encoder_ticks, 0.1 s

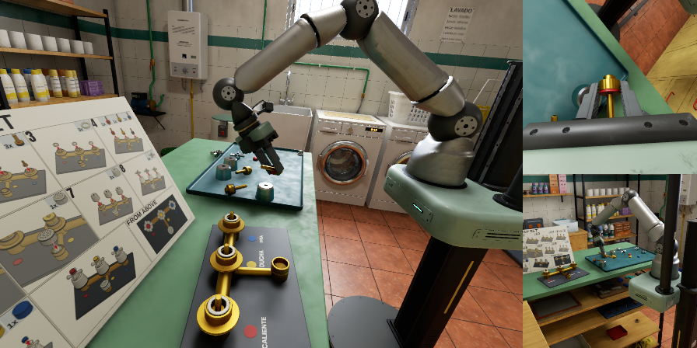R joints 10 49 18 83 -5 85 -35, 511 37 967, -59 8 -80, -54 70 47, 29. Torso joints 573. Base. Camera 578 654 1210, -5 -92 -39, -100 2 8
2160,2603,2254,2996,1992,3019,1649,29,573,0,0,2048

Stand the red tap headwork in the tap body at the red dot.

2146,2628,2317,2953,2022,3014,1570,0,573,0,0,2048
